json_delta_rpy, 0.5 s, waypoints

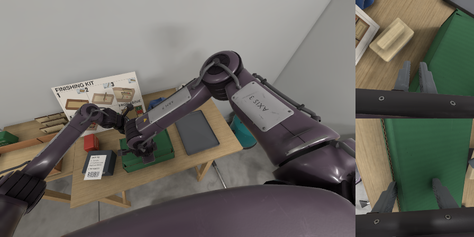R 425 50 914, 30 2 -95, 95 7 30, 59. L 572 83 896, 17 -46 -87, -88 -47 7, 15. Camera 127 -17 1567, 56 -14 -81, -25 -97 0

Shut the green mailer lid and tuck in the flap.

{"right": {"position": {"x": -1.0, "y": 0.8, "z": -15.4}, "rotation": {"roll": -1.0, "pitch": 16.5, "yaw": -0.2}}, "left": {"position": {"x": -26.6, "y": 109.6, "z": 38.8}, "rotation": {"roll": 6.0, "pitch": -13.9, "yaw": -4.9}, "grip": 0.27}}
